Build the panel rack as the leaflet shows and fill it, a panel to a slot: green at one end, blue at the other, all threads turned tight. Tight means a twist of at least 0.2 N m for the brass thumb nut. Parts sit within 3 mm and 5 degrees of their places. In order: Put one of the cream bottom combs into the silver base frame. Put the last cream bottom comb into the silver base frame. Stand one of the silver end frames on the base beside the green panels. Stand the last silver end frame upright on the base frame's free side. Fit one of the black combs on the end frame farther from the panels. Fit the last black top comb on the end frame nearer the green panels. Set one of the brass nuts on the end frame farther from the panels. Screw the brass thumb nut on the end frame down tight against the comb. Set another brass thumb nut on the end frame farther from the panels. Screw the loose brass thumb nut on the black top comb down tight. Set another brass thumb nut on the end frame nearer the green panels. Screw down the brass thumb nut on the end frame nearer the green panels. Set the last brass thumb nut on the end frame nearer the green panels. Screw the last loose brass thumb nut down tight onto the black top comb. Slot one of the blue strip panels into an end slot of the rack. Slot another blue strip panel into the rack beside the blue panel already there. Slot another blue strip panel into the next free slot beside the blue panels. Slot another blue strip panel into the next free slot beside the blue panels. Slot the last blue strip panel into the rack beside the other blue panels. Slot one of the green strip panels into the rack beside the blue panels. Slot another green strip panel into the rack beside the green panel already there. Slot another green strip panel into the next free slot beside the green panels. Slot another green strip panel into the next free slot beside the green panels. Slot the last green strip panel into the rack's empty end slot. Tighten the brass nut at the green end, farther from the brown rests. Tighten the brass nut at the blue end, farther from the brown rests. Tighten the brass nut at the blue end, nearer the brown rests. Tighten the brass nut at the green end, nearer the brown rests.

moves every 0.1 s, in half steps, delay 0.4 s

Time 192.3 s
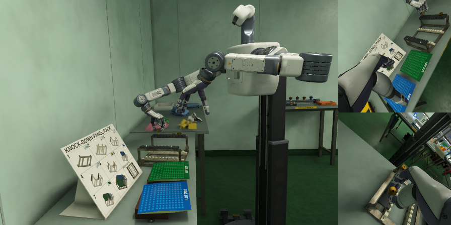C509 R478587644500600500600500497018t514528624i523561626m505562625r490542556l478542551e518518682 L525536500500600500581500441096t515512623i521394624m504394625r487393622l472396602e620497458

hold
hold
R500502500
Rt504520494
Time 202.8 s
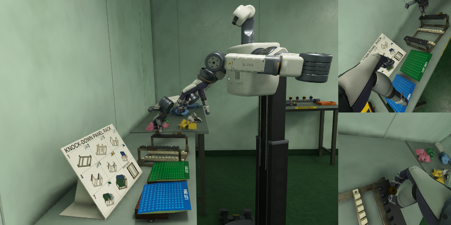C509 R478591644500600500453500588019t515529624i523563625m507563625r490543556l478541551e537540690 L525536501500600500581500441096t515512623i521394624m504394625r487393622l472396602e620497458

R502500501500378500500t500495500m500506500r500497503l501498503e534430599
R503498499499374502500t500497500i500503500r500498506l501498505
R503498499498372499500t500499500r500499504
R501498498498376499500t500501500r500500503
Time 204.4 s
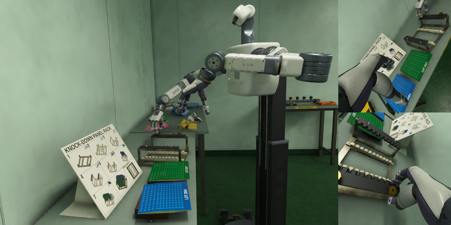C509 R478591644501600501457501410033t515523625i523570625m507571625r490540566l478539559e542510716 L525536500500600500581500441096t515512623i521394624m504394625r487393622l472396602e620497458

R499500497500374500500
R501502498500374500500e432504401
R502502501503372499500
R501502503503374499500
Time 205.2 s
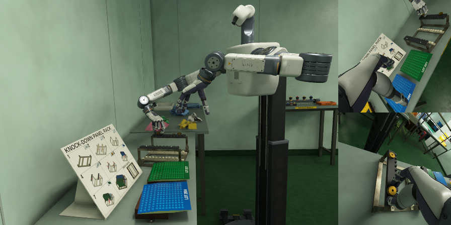C509 R478591643500600499588500453033t515523625i523570625m507571625r490540566l478539559e520516689 L525536500500600500581500441096t515512623i521394624m504394625r487393622l472396602e620497458

hold
Rt500506500i500496500m500495500
R500500500
R501500503t500505500i500496500m500495500
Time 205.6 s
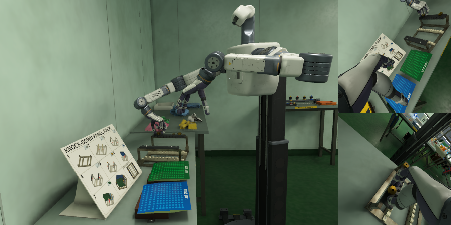C509 R478591643500600500600500497033t515523625i523570625m507571625r490540566l478539559e516516680 L525536500500600500581500441096t515512623i521394624m504394625r487393622l472396602e620497458

R501500503t500501500i500496500m500495500
R502500501500504500500t501510497i500496499m499496499r500500499
R500500500500530500500t503527490i499489496m499490495r500500497l501501498
R500500500500560500500t505540481i498482493m499484492e515498535
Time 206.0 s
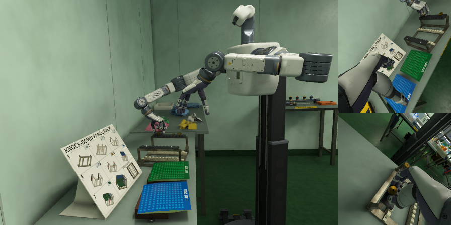C509 R478591644500600500600500497025t515527625i523567625m507568625r490540566l478539559e516516680 L525536500500600500581500441096t515512623i521394624m504394625r487393622l472396602e620497458

R502500501500590500500m499484492r500500497l501501497
R502498501500610500500t506539481i497481493m499482492r500500497
R502498501500620500500t506537482m500483492l500500498
R502500501500624500500t506534485i496483494m501486494r500500497l500500498e566490598
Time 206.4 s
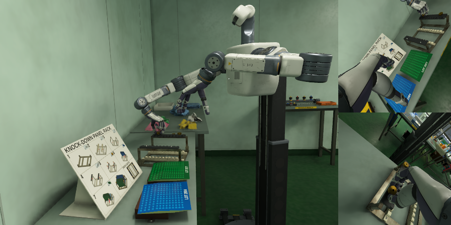C509 R478591644500600500599500490019t514530624i524564625m506564624r490540565l479539559e517516681 L525536500500600500581500441096t515512623i521394624m504394625r487393622l472396602e620497458

R503500499499624502500t506528488i496486495m501489495l500500498
R503500499499622502500t506523492i497489497m500492497r499500497l500501498
R503498499497612501500t506519494i498491498m499494498l500501498
R503498499497598501500t505515496i498492498m500496499r500501498l500501498
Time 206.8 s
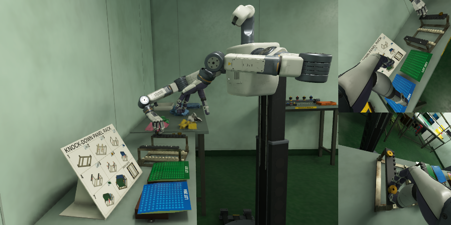C509 R478591644500600501569501428016t513532623i525564625m505562624r491540561l479540555e524517695 L524536500500600501581500441096t515512623i521394624m504394625r487393622l472396602e620497458

R503500499499584502500t504513497i498493498m500496499l500501498e530468537
R501500498500572500500t504512497i498492498r500501499
R501500498500564500500t504512497r499501499
R501500498499560502500m500496498r499501499
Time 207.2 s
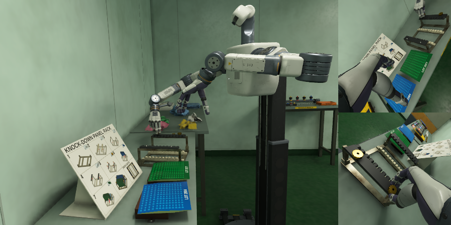C509 R478591644501600501495501400018t514531624i524565625m506563624r490540558l478541553e537513712 L525536500500600501581500441096t515512623i521394624m504394625r487393622l472396602e620497458

R501500498499560502500t503513496i498491497r500502499
R501500498500564500500t503511497i498492498m500497499
R500502500500574500500t503515495i498490497m500495498e518540498
R500500500500586500500t504520493i498488496m500493497
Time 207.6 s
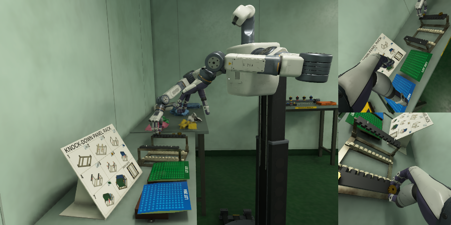C509 R478591644501600501446501416019t515531624i524566625m506563625r490541556l478542551e541508717 L525536500500600500581500441096t515512623i521394624m504394625r487393622l472396602e620497458

R499500502500600500500t504521493i498487496m500492497
R497500501502612501500t504522492i498486496m500492497
R497500501502622501500t503523492
R496500502502624501500
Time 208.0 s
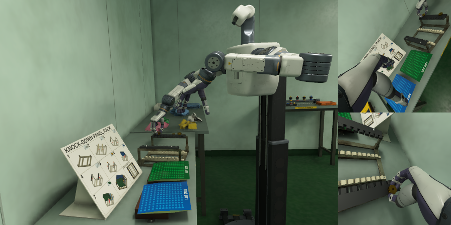C509 R478591644501600500415501447019t515531624i523566625m506563624r490543556l478542551e544511718 L525536501500600500581500441096t515512623i521394624m504394625r487393622l472396602e620497458

R496500502502624501500t503522493i498487496m500494498e456562412
R496500502503624499500t504520493i499490496m500496498
R496500502503602499500t504517494i499492497m500497499
R497500501501558498500t505515495i499494498m500498499
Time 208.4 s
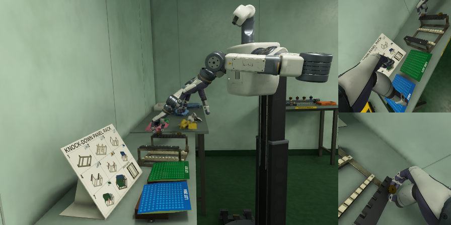C509 R479591644501600499402501519018t515531624i523565625m506562624r490543556l478542551e543524711 L525536500500600500581500441096t515512623i521394624m504394625r487393622l472396602e620497458

R498500503501522498500t506517495
R498500503t507522493i498491497m500494498e492494497
Rt507527490i498488496m499492497
hold
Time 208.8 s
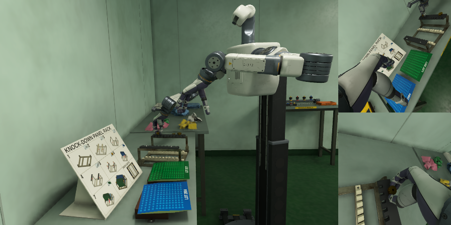C509 R479591644499600499444500583018t513529624i523563625m506562624r490543556l478542551e536536694 L525536500500600500581500441096t515512623i521394624m504394625r487393622l472396602e620497458

Rt505522493i499490497m500494498
R496498502501494498500t502508498i500496499m501498499
R496498502501484498500t500499500i500501500m501501500
R494500501500450500500t500497500i500503500m500503500
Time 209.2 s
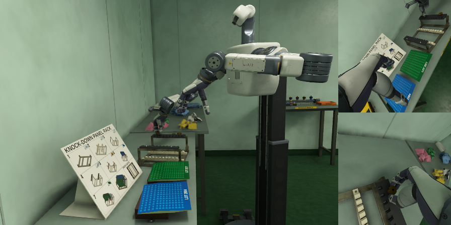C509 R479591644499600499453500588018t513530624i523564625m506562624r490543556l478542551e535536692 L525536500500600500581500441096t515512623i521394624m504394625r487393622l472396602e620497458

R497500501500412500500t500496500i499505500m500505500
R502500501499390497500t501496499i500505500m500507500r500499502l500499501
R503498502499382497500t502496500m500505501r500498506l501498505e535430587
R502498501498382499500t502498500m500503501r500498504l500498504
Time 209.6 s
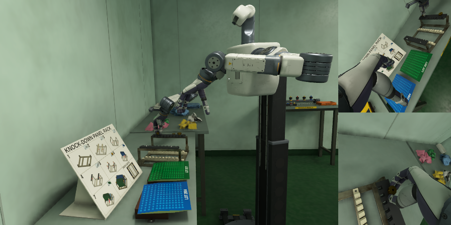C509 R479591644500600500449500586020t513528624i524564625m506562624r490543556l478542551e535535693 L525536500500600500581500441096t515512623i521394624m504394625r487393622l472396602e620497458

R500498500500380500500r500497504l501498506
R501500498500386500500t500501500m500501500r500498504
R501500498498394499500t500501500i500501500l501500504e505438532
R500498500498408499500
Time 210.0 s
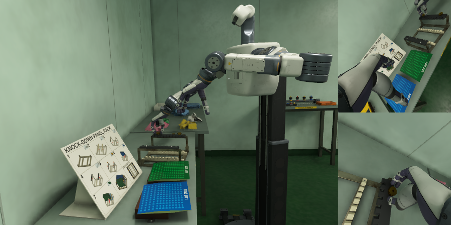C509 R478591644501600500407501536032t514523624i523570625m506569625r490542558l478541553e541526707 L525536500500600501581500441096t515512623i521394624m504394625r487393622l472396602e620497458

R498496503497424501500r500501501l500500501
R499498502497436501500r500501501
R499500502499442502500r500501501
R497500501500442500500r500500501
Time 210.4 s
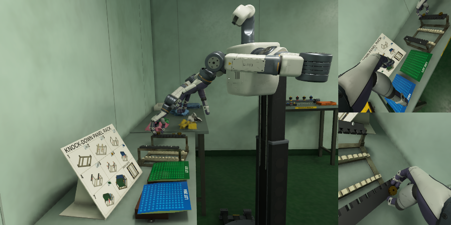C509 R479591644501600501408502460033t515522624i523570625m506571625r490539564l479539559e545513717 L525536500500600500581500441096t515512623i521394624m504394625r487393622l472396602e620497458

R498500499500440500500e480496486
R499498497498434499500
R501498498498426499500
R501500498498410499500
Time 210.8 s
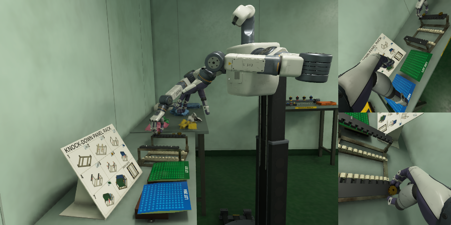C509 R478591644501600501437501422033t515523624i523571625m506571625r490540565l479539560e542507718 L525536500500600500581500441096t515512623i521394624m504394625r487393622l472396602e620497458

R501500498499394502500e452526443
R501500498499386502500
R498500499500384500500
R500502500501382498500e435512407
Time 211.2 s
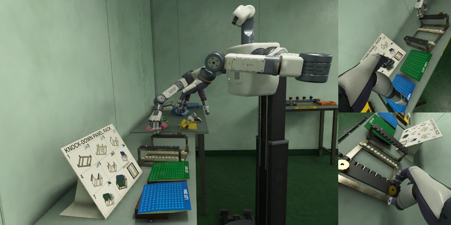C509 R478591644501600501477501403033t515523624i523571625m506571625r490540566l479539560e538509714 L525536500500600500581500441096t515512623i521394624m504394625r487393622l472396602e620497458

R500500500500380500500
R500502500502382501500
R499502502502382501500e456492419
R499500502503410499500
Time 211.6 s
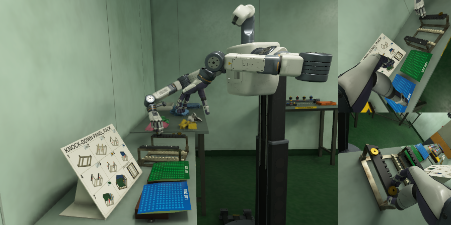C509 R478591644500600500550500413033t515523624i523571625m506571625r490540566l479539560e528514701 L525536501500600500581500441096t515512623i521394624m504394625r487393622l472396602e620496458

R499500502504452501500
hold
hold
hold
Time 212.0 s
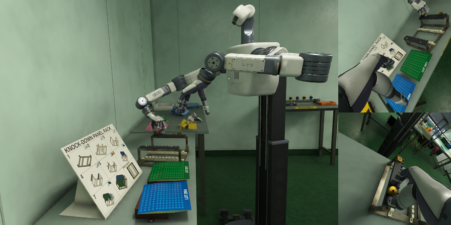C509 R479591644500600499597500476033t515523624i523571625m506571625r490540566l479539560e518514684 L525536500500600500581500441096t515512623i521394624m504394625r487393622l472396602e620497458

hold
R500500500500500500500m500499500
Rt500504500i500497500m500495500
R500500500
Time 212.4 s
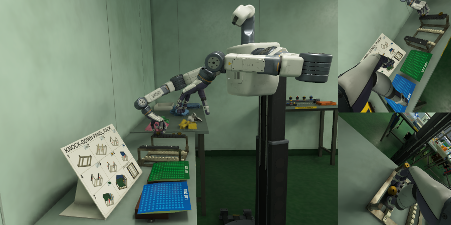C509 R479591644500600500600500497033t515523624i523571625m506571625r490540566l479539560e516513680 L525536500500600500581500441096t515512623i521394624m504394625r487393622l472396602e620497458

Rt500504500m500495500
R498500499500506500500t500504500i500497500m500496500
R498500499500532500500t500499500
R500500500500562500500i500497501m500499500
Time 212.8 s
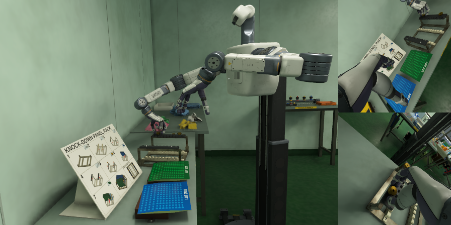C509 R479591644500600500600500497031t515524624i523570625m506569625r490540566l479539560e516513680 L525536500500600500581500441096t515512623i521394624m504394625r487393622l472396602e620497458

R501500503500592500500i500497501e530506559
R501500503500610500500t501508498i500498499m500496498
R499500502499620502500t502526492i499490496m499488495r500501498l500501498e555496593
R500500500499624502500t504539483i498483493m499480491r500500497l501500497
